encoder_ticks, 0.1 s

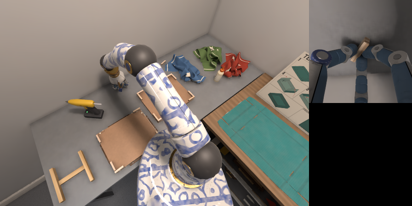R joints -29 60 8 73 -23 43 -25, 582 301 18, 18 -6 -98, 27 96 -1, 7, tips 0 -13 147, 8 7 145, -8 7 145. Torso joints 578. Base. Head -6 60. Camera 6 145 765, 49 -5 -87, -10 -100 0
1722,2732,2143,2874,1781,2537,1761,7,0,-13,147,8,7,145,-8,7,145,578,0,0,2048,1983,2734

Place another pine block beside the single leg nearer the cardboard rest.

1722,2730,2144,2874,1781,2539,1761,0,0,-6,144,5,3,144,-5,3,143,578,0,0,2048,1983,2733
